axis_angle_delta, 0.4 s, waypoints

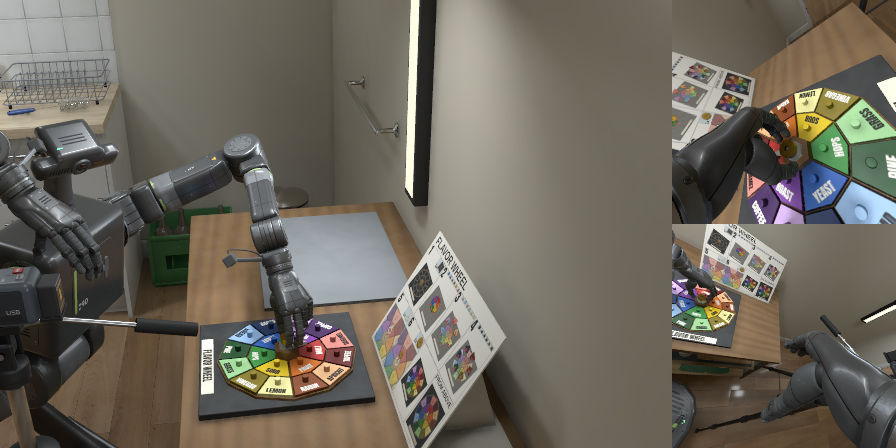R 267 -275 394, -1 1 -100, 100 0 -1, 96, tips 15 -12 123, 21 106 124, 4 106 125, -13 107 122, -28 104 102. L 526 65 73, 0 1 -100, -70 72 0, 40, tips 15 -19 124, 24 -74 125, 6 -75 126, -10 -40 66, -21 -39 60. Base. Camera 1021 -1233 997, -25 87 -43, 96 28 -1

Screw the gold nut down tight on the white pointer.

right position: 0.0 0.0 0.0; thumb: 0.0 0.0 0.0
left position: 0.0 -0.1 0.0; rotation: 0.00 -0.01 1.00 42.6; gripper: 4.0; thumb: 0.0 0.1 0.0; middle: 0.0 0.0 0.0; ring: 0.0 0.0 0.0; little: 0.0 0.0 0.0
base: 0.0 0.0 0.0
